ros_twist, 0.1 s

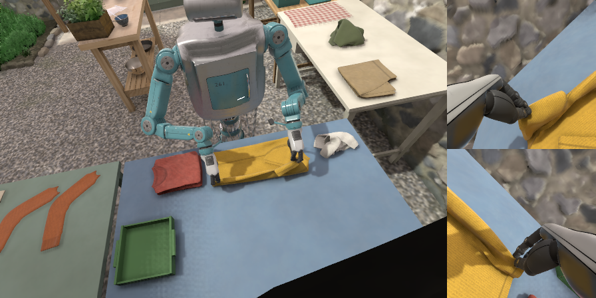R 471 -170 56, 16 -2 -99, 98 -7 16, 0, tips 13 43 123, 22 53 125, 1 52 125. L 503 178 114, 19 -2 -98, -98 7 -19, 0, tips 12 -45 123, 21 -43 123, 2 -53 126. Base. Camera 977 -149 938, -60 5 -80, 23 97 -12

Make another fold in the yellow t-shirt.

right_twist: {linear: {x: -0.030, y: 0.006, z: 0.021}, angular: {x: 0.00, y: -0.17, z: 0.00}}
right_gripper: {position: 0.000}
right_thumb: {thumb_x: 0.000, thumb_y: 0.000, thumb_z: 0.000}
right_index: {index_x: 0.000, index_y: 0.000, index_z: 0.000}
right_middle: {middle_x: 0.000, middle_y: 0.000, middle_z: 0.000}
left_twist: {linear: {x: -0.086, y: -0.002, z: 0.011}, angular: {x: -0.02, y: -0.15, z: 0.13}}
left_gripper: {position: 0.000}
left_thumb: {thumb_x: 0.000, thumb_y: 0.000, thumb_z: 0.000}
left_index: {index_x: 0.000, index_y: 0.000, index_z: 0.000}
left_middle: {middle_x: 0.000, middle_y: 0.000, middle_z: 0.000}
cmd_vel: {linear: {x: 0.000, y: 0.000}, angular: {z: 0.00}}
